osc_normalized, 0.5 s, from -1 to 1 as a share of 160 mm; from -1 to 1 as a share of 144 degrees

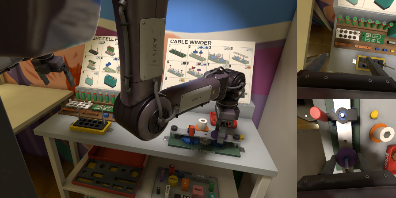R 346 -449 55, 0 0 -100, 100 -4 0, 57. L 409 218 184, 34 0 -94, 0 -100 0, 110. Base. Camera -238 -291 457, 89 16 -43, 19 -98 1

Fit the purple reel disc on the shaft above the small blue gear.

[0.004, 0.004, -0.018, 0.000, 0.000, 0.000, -0.27, 0.000, 0.000, 0.000, 0.000, 0.000, 0.000, -1.00, 0.000, 0.000, 0.000]
